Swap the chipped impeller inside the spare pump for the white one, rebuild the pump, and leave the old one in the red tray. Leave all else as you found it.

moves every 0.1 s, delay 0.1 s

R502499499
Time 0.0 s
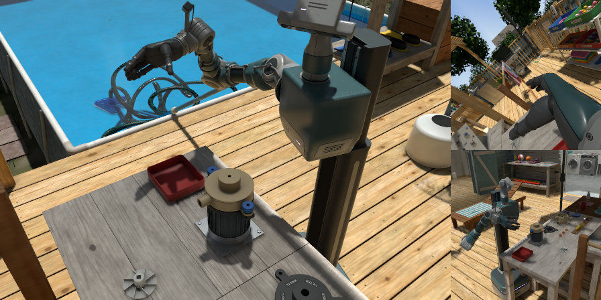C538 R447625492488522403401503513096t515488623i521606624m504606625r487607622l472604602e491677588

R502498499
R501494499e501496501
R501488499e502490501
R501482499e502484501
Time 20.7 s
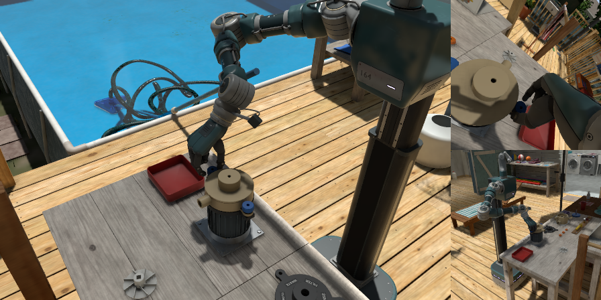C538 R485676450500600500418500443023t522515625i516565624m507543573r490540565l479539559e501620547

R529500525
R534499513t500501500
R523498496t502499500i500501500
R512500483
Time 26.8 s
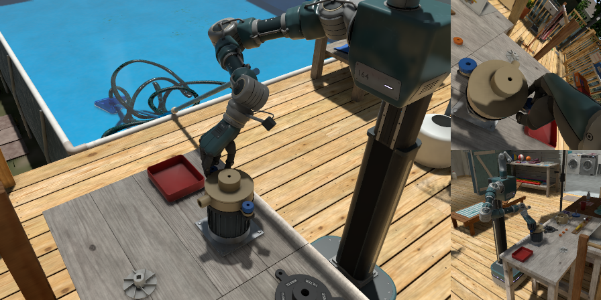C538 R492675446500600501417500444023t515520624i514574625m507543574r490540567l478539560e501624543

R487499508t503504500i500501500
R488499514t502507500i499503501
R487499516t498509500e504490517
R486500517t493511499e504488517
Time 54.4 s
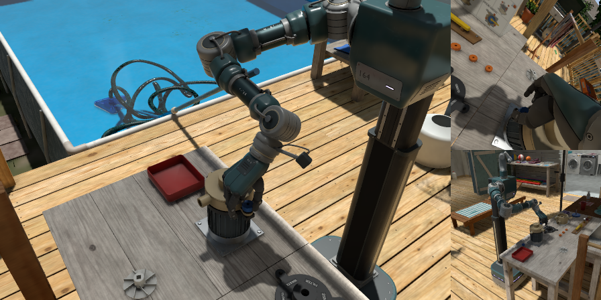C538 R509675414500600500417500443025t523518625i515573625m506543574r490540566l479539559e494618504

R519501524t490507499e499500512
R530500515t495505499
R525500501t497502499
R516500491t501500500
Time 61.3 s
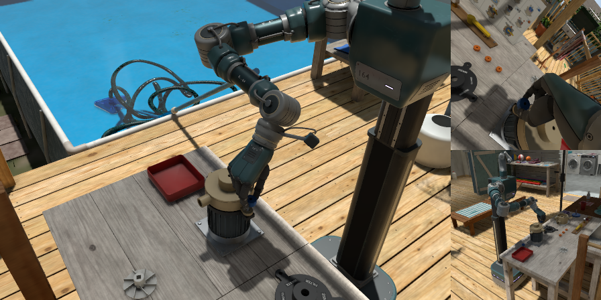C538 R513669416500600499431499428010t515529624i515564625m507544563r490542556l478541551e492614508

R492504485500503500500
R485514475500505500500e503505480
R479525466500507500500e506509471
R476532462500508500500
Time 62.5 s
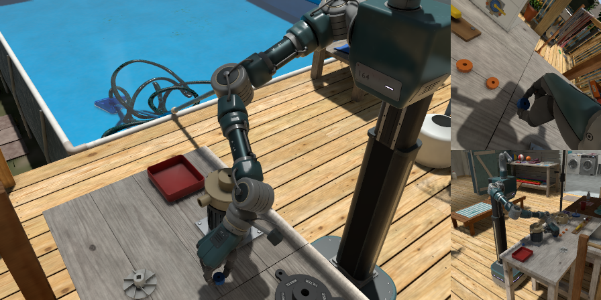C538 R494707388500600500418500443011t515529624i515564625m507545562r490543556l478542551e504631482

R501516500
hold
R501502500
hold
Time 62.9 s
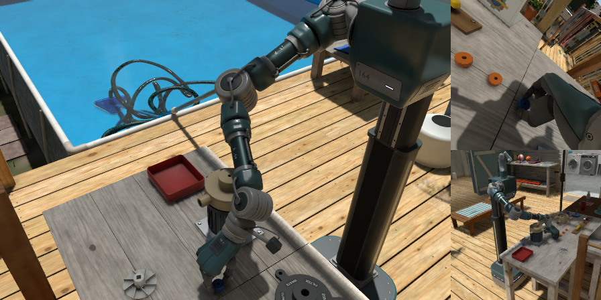C538 R494712388500600499418500443011t515529624i515564625m507545562r490543556l478542551e506634481

hold
Rt501514496i502486495
R501501500t500505499i501495499
Rt500499500i500501500
R502500500t500499500i500501500
Rt500499500i500502500
Rt500498500i500502500
R501496501t500495500i500506500m500499502r500499501l500499501
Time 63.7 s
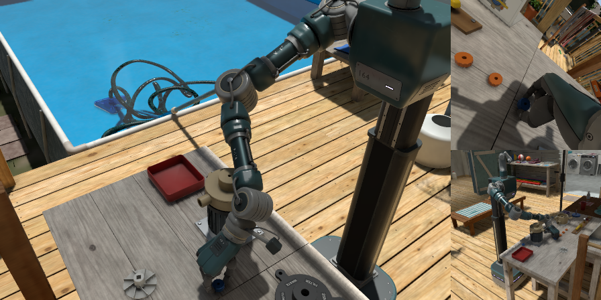C538 R494712387500600499418500443014t514526624i515566625m507545562r490543556l478542551e507634480

R501491501t501497500i500503500m500499505r500499502l501498502
R501480500t501493500i500507500m500499506r500498506l501498505
R502470500t500489500i500511500m500500506r500499504l500500504
R501456503499501500500t500484500i500515500m500500506l500500503e486478509
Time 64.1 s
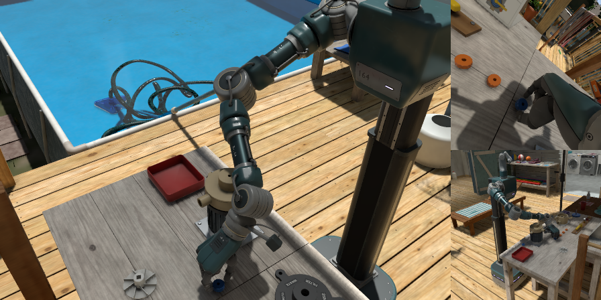C538 R494707388500600499418500443023t515520624i515573626m507544568r490541560l479539555e504632482

R501447507498501499500t500489500i500512500m500500505r500500502l500500502e483474514
R502442514496501498500i500506500e481473523
R503444520494502497500r500500502l500500502e482477530
R503447527492503495500r500500502
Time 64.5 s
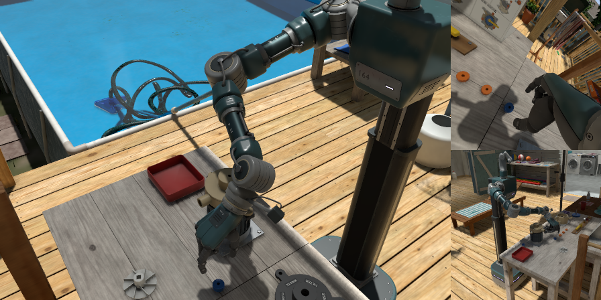C538 R494689390501600496417499444043t515507624i515586626m507544573r490541562l478539557e499624487

R503451534490503494500m500500501r500500502l501500502
R503457542487504492500r500500502
R504463548485505492500
R504470552484505491500r500499501e502493573
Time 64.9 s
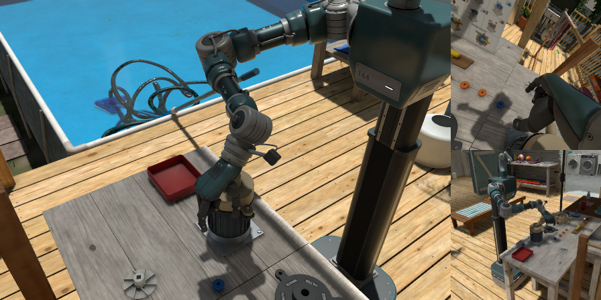C538 R495668403508598481414498449043t515507624i515586626m507544574r490541565l479539559e493617507

R505476553483505490500e509492576
R505481553483505490500
R505486552483505490500
R504496548484505491500
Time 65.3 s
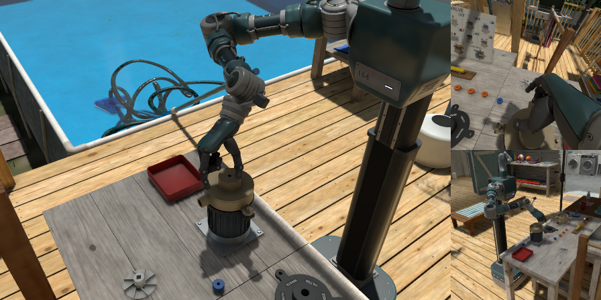C538 R497657424518589458410498456043t515507624i515586626m507544574r490540566l479539559e496615538

R504507541487505492500
R503516526492503495500
R502519510
R501514501499500499500
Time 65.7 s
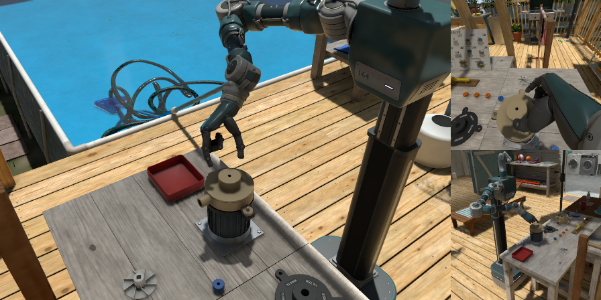C538 R498659441524577441407500462043t515507624i515586626m507544574r490540566l479539559e507613561

hold
hold
hold
hold
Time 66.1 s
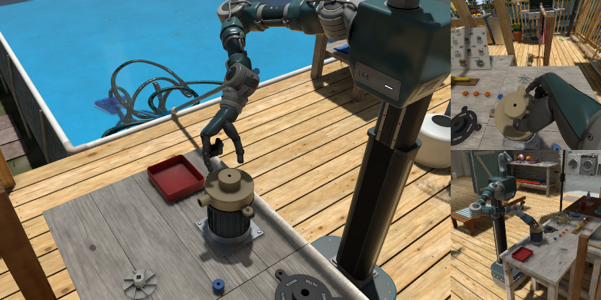C538 R498662440525576440407500462043t515507624i515586626m507544574r490540566l479539559e507614561

hold
hold
R501499499
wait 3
R505507493
R508515487t500503500i500498500
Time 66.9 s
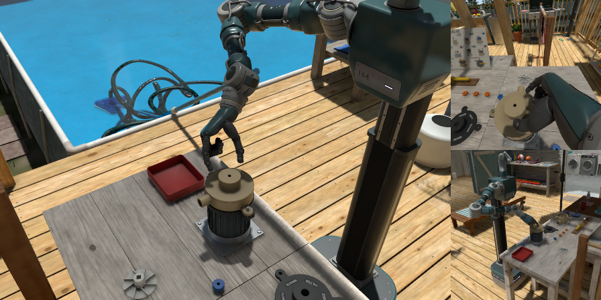C538 R498662440525576440407500462043t515507624i515586626m507544574r490540566l479539559e507614561

R509518484t500509500i500493500
R508515487t500502500i500499500
R506509492t500508500i500493500m500500499r500500499l500500499e498506494
Rt501518498i502483498m500500497r500500497l500500497e499500497
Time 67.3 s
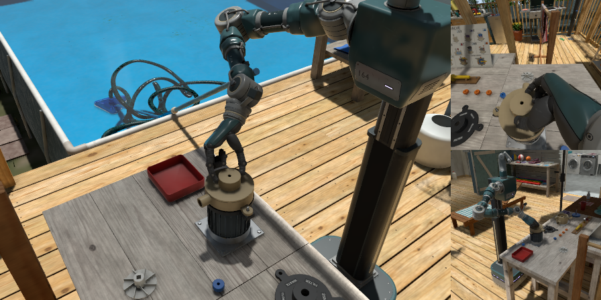C538 R500668435525576440407500462036t515512624i515582626m507544574r490540566l479539559e506620555

R501500500500500501500t502528495i503472495
Rt502527494i503473494m500500497r500500497l501500497
Rt502529493i503470493m500500497r500500497
R501497499m500500497l501501498
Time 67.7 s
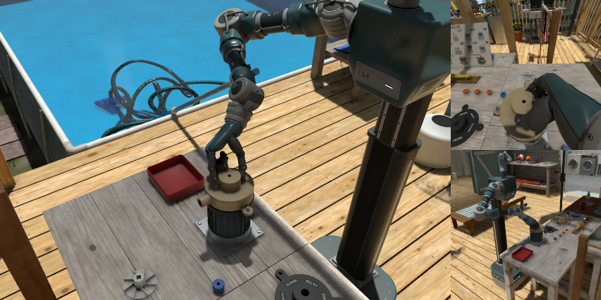C538 R501669434524576440408500462031t515516624i516580626m507544571r490540563l479539556e505620554

R501488500m500500497r500500497l500500498
R502476500m500500497l500500498
R501469500m500500497r500501497l500500498
R498468500500501500500
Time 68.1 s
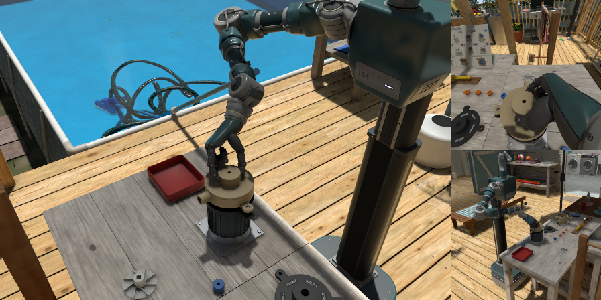C538 R501665435524576440407500462031t515516624i516580626m507544567r490540559l479540554e505618555

R482478500500504500500m500500497l500501498
R465490500500508500500r499501499
R451502500500511500500e497497496
R447507500500512500500e496500493
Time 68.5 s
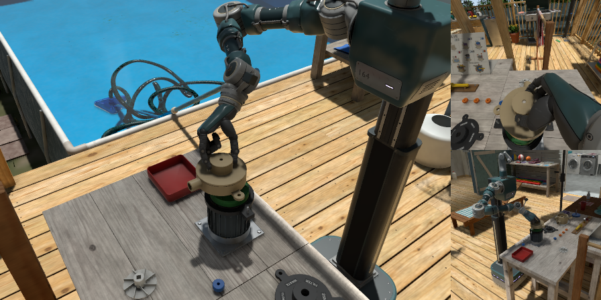C538 R493656435521577439405500467031t515516624i516580626m507544564r490541557l478541551e504615555

R446512500500513500500t503529493m500501499r500501499l500501500e496504492
R446514500500513501500e495506488
R446515500500513501500
R446515500500513500500
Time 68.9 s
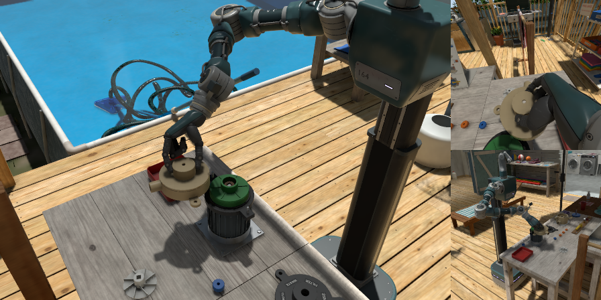C538 R467661435509577436401500486031t515516624i516580626m507545563r490542556l478542551e501616549

R447518501500513500500
R448520501500512501500
R450524500500512501500
R452527500500512501500e495513473
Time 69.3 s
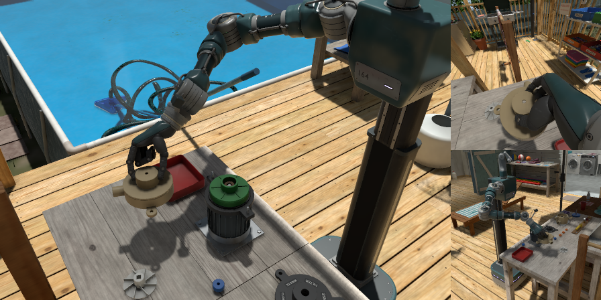C538 R447668435499577436400500501031t515516624i516580626m507545562r490542556l478542551e500620543

R455533500500511501500e496515470
R459538500500510501500e498518468
R468545500500508500500e501523467
R476547500500507500500e504523468
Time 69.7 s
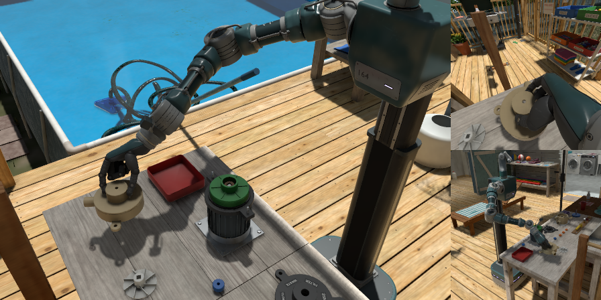C538 R428682435490577437401500516031t515516624i516580626m507545562r490542556l478542551e498626532

R486543500e505521472
R495535500500502501500e506518479
R501524500e505513486
R502515500
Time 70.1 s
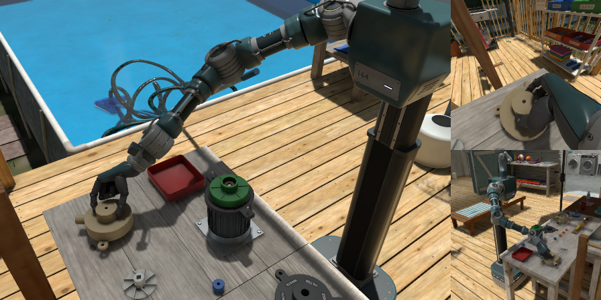C538 R420699435486577437402500522031t515516624i516580626m507545562r490542556l478542551e500634521

R502506500t504528493i502471493r500501499
R502502500
hold
hold
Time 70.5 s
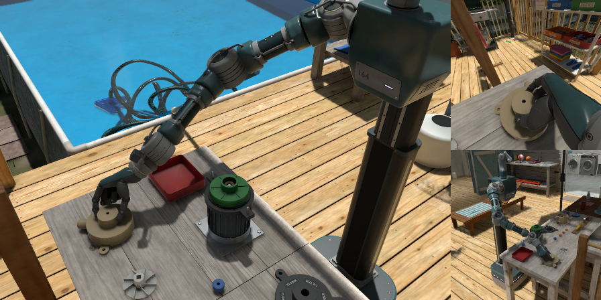C538 R420703435485576437402500522031t516516624i515579625m507545562r490543556l478542551e501636519

Rt501515498i501485498
R502500500t500501500i501500500
Rt500499500i500501500
Rt500499500i500501500
Rt500498500i500501500
R502497499t500498500i500502500
R503488500t500491500i500508500m500499504r500498504l501498502
R506476500500499500500t499493500i500506500m500498507l500499503
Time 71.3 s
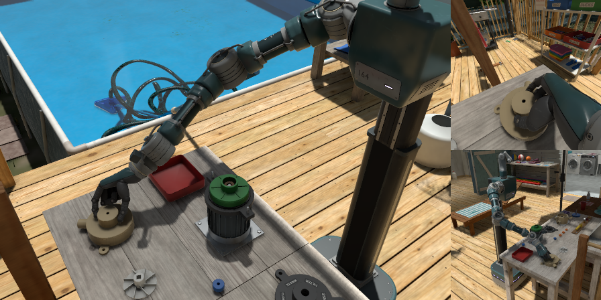C538 R420703435486577437403500522036t516513624i515583625m507545562r490543556l478542551e501636519

R517466501500496500500t499496500i500503500m500499508r500498507l501498506
R530462502500493500500t499504500i500497500m499500508r500499507l501499507e496481533
R541465504500491500500i500496500r500499506e499481537
R547470504500490500500t500504500i500496500m500500503e502483535
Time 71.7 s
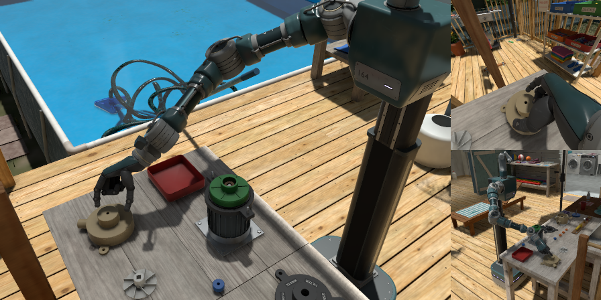C538 R426691435488576437402500518043t515507625i515588626m506543572r490540563l479539557e500631529

R550474503500489500500t500503500i500496500e504485532
R551477503500488500500e505485530
R551479503500487500500t501512499i501488499m500500498r500501498l500500498
R551480503500487500500t500500499i500498500m499500500r500501500l500500499
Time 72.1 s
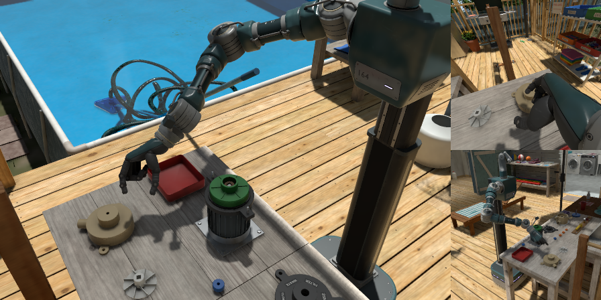C538 R445680437497576436400499504036t515512625i515582626m506543574r490540566l479539560e501625542

R552482503500488499500t501511499i501489499m500500498r500500499l500500499
R553482503500488499500t500495500i500505500m500500501r500500501l500500501
R553483503500488500500
R552483503500487500500e506486518
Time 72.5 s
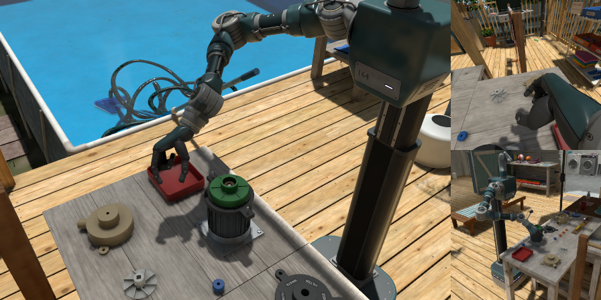C538 R466672438508576436401500487024t516519624i516574625m506543573r490540565l479539559e504620552

R552483503500487500500e506486517
R551484503500488500500e506488515
R546489503500490500500e505490512
R537493502500491500500e504493509
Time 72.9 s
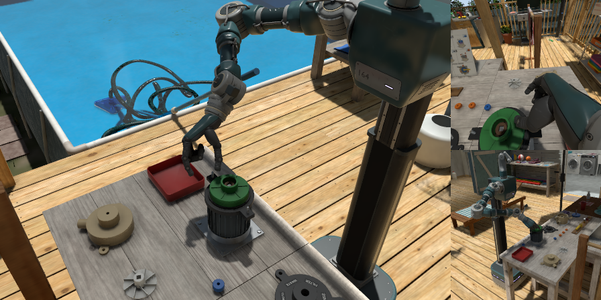C538 R487666440519576438404499470034t515513624i515581625m506543574r490541566l479539560e506616559

R524500501500494499500e503498504
R512505500e502502503
R504505500500499500500
hold
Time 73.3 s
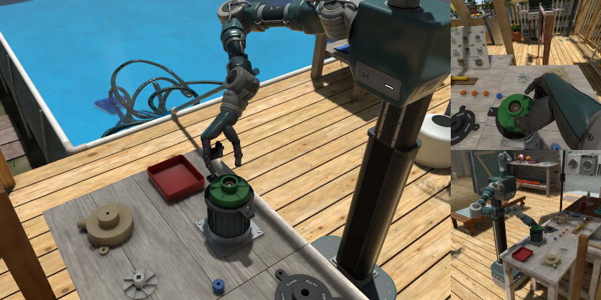C538 R498665441524576440407500463034t515513624i515581625m506543574r490541566l479539560e508615561

hold
hold
R503505495
R505509491
R507513488
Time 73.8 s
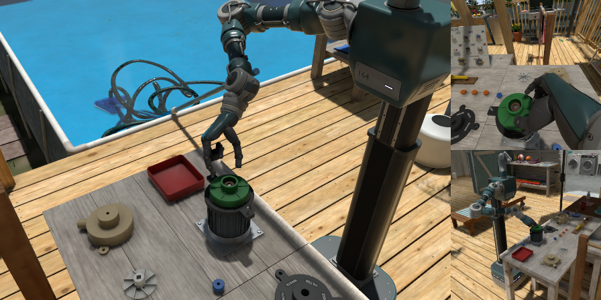C538 R498666440524576440407499462034t515513624i515581625m506543574r490541566l479539560e507615560

R507513487t500503500i500497500
R507512489t500509500i500492500
R505509491t500502500i500498500
Rt500508499i500493499m500500499r500500499l500500499
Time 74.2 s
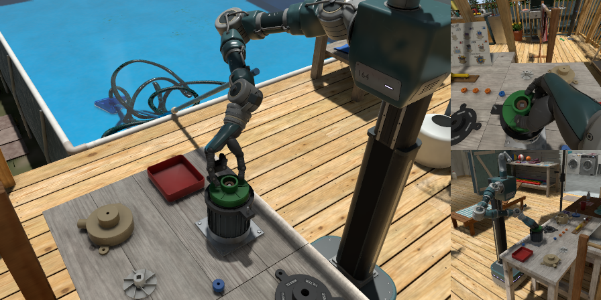C538 R501672435524576440408500462027t515518624i515576625m506543574r490541566l479539560e506622554

Rt501515498i501486498m500500497r500500497l501500497
Rt501520496i502481496
Rm500500497r500500497l501501497
Rt501519496i502481496m500500497r500500497
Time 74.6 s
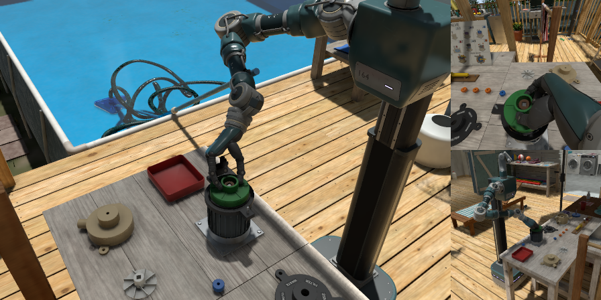C538 R501673434524576440407500462022t515521624i515573625m506543572r490541564l479539557e506622554

R502498499m500500497r500500497l500500498
R502488499m500500497r500500497l500500498
R501476500m500500497r500500497l500500498
R499463500500501500500
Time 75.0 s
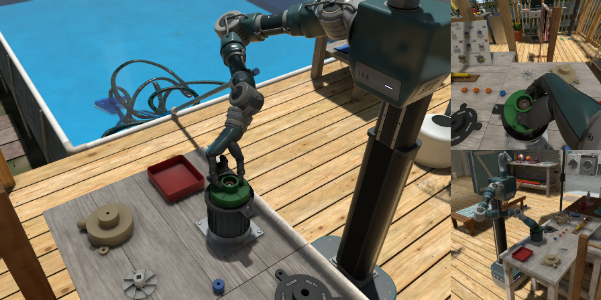C538 R501670434524576440407500462022t515521624i515573625m506544568r490540560l479540554e505620554

R494458500m500500497r500501498l500501498
R480464500500504500500
R464477500500507500500e496485500
R452497501500510500500m500501498r499501499l500501499e497493497
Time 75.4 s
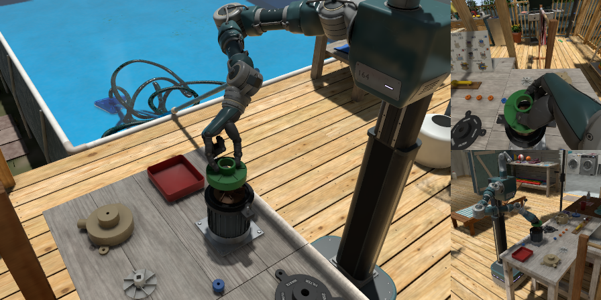C538 R497656434523576439407500464022t515521624i515573625m506544565r490541558l478541552e504615555

R447512501500510500500e497500493
R449525501500510500500
R453531500500510500500t502519495m500501500r500501499
R460539500500509500500
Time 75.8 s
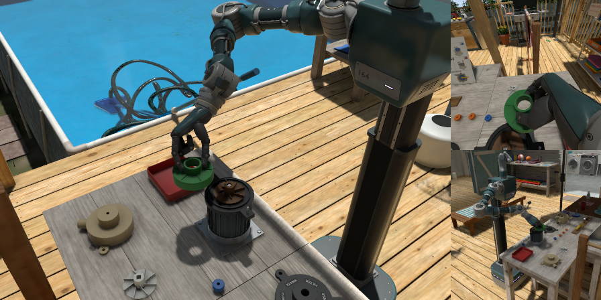C538 R476660435515576437403500477022t515521624i515573625m506545563r490542557l478542551e503615553

R466545500500508500500
R475551500500507501500
R484555500500506501500e504527485
R494558500e506529485
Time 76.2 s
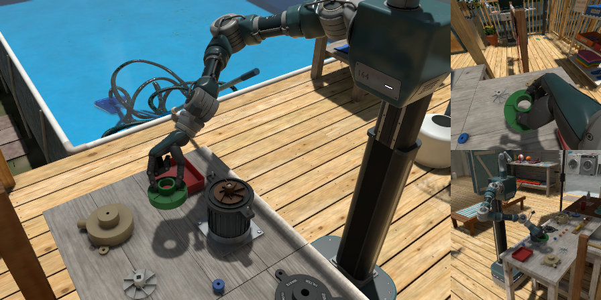C538 R460678435508576436401501488023t515522624i515573625m506545563r490543556l478542551e502623547

R500556500500502500500e508530486
R504548500500502500500e510528489
R505536499e509522491
R505524499e506515493
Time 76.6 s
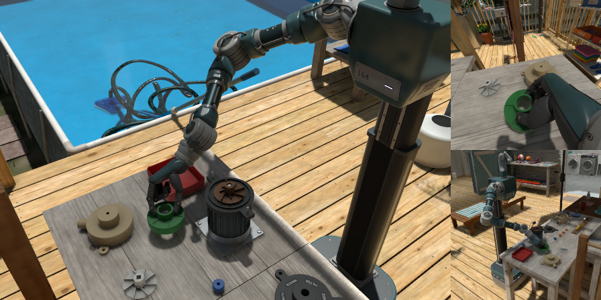C538 R459700435506576436400501492023t515522624i515573625m506545563r490543556l478542551e506635542

R503515500
R501506500
R501503501
hold
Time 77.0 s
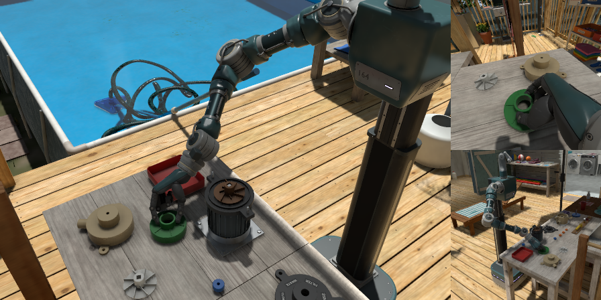C538 R460707435505576435400500492023t515522624i516573625m506545563r490543556l478542551e507639540

hold
R502501500t501514497i501485497
Rt500505499i500495499
R502500500t500499500i500501500
Rt500499500i500501500
Rt500499500i500502500
R502498500t500498500i500502500
R502487500t500494500i500505500m500499502r500499501l500499501
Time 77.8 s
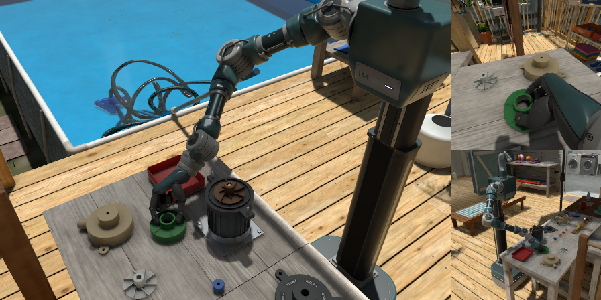C538 R460707435505576436400500492026t516519624i515576625m506545563r490543556l478542551e507639540

R502473500t500493500i500505500m500499505r500499504l500500503
R506457500500499501500i500503500m500500506l500499504
R511448501500497500500m500500506r500499507l501497504e491470516
R519445503500495500500m500500505r500499505l501498504e492466519
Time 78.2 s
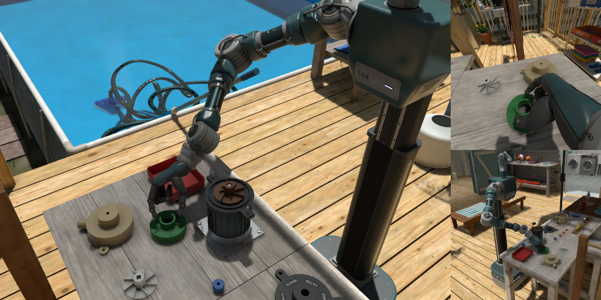C538 R461695435505576436400500492035t516513624i515581625m506545568r490541560l478541555e505631545

R527449504500494500500t500504500i500497500m500499505r500499505l501499504
R537457505500492500500t500506500i500495500
R544464506500489500500t499505500
R550471507500488500500t499504500i499495500l500500501
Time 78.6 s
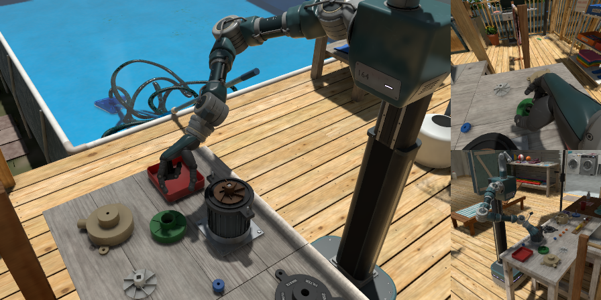C538 R470677436510576436401500485030t516516624i515578625m506544574r490540566l479539559e504623551

R552477507500487500500t500503500i500495500
R549484507500488500500t500503500
R542489506500490500500t500501500
R529498504500493500500t501508499i501492499m500500498r500500498l500500499
